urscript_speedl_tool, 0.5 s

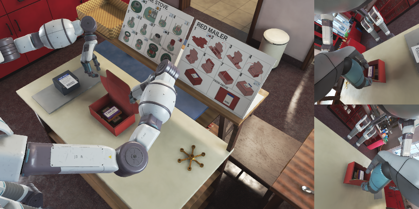R -94 1064 941, -19 91 38, -91 -2 -42, 21, tips 21 29 153, 22 87 155, 9 55 93. L -345 1074 1161, 31 94 -12, 25 4 97, 38, tips 21 -29 153, 30 -87 155, 6 -87 154. Base. Camera 1302, 0 76 65, 100 0 0

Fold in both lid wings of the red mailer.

speedl(in_tool([0.000, 0.000, 0.000, 0.00, 0.00, 0.00]), a=5) # right
rq_move(210) # right
set_thumb([0.000, 0.000, 0.000]) # right
set_index([0.000, 0.000, 0.000]) # right
set_middle([0.000, 0.000, 0.000]) # right
speedl(in_tool([-0.013, 0.027, -0.014, 0.10, -0.17, 0.41]), a=5) # left
rq_move(175) # left
set_thumb([0.000, 0.000, 0.000]) # left
set_index([0.000, 0.000, 0.000]) # left
set_middle([0.000, 0.000, 0.000]) # left
set_base([0.000, 0.000, 0.000])
